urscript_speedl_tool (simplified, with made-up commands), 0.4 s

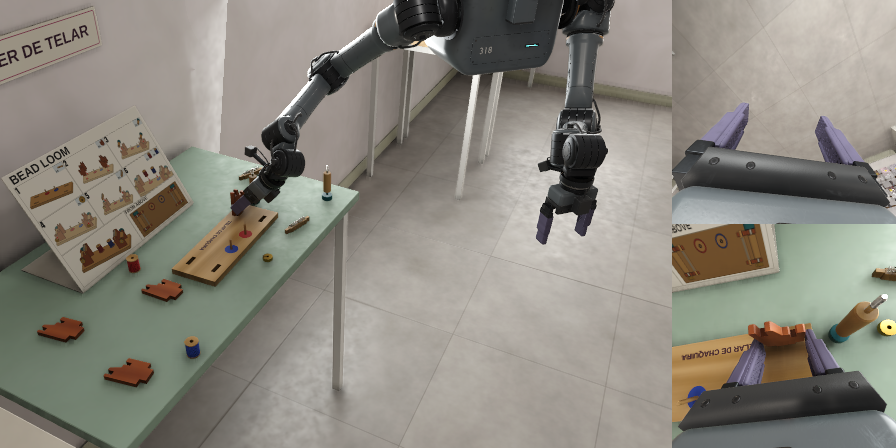R -240 898 1402, -62 74 26, 39 0 92, 56. L 523 795 1129, 0 100 0, 95 0 32, 94. Base. Camera 952, 1 57 82, 100 -1 0

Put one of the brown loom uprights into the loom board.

right: speedl(in_tool([-0.013, 0.003, 0.014, -0.01, -0.02, 0.00]), a=5)
right: rq_move(130)
left: speedl(in_tool([0.000, 0.000, 0.000, 0.00, 0.00, 0.00]), a=5)
left: rq_move(0)
set_base([0.000, 0.000, 0.000])
